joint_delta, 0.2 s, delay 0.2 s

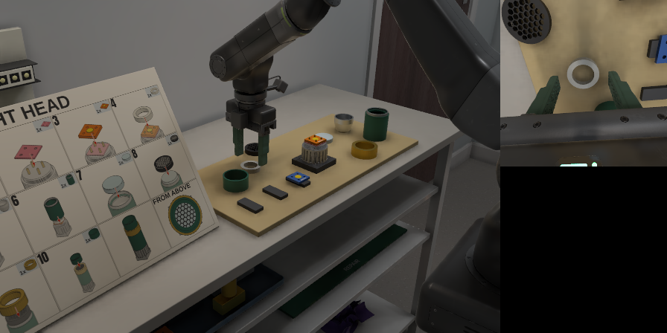R joints 0 56 69 0 55 -85, 654 -69 49, 0 0 -100, -100 9 0, 64. Torso joints 460. Base. Camera -35 760 560, 57 -69 -45, -77 -64 0

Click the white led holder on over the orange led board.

R500519500500481500500 B500500500
